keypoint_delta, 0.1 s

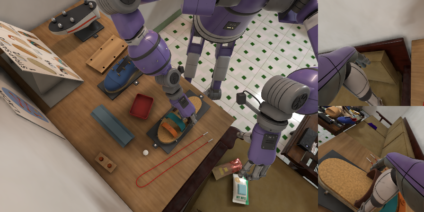R 140 759 281, -1 100 -2, 73 0 -69, 94, tips 15 -8 124, 23 101 125, 6 102 125, -10 42 59. L 272 554 81, 0 100 0, 8 0 100, 96, tips 15 12 123, 21 -106 124, 4 -106 125, -13 -107 122. Base. Camera 814, 4 92 38, 100 -5 0

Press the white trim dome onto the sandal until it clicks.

R500500500497499503503499497t500499500i500502500m500500500r500499505 L500500500 B500500500
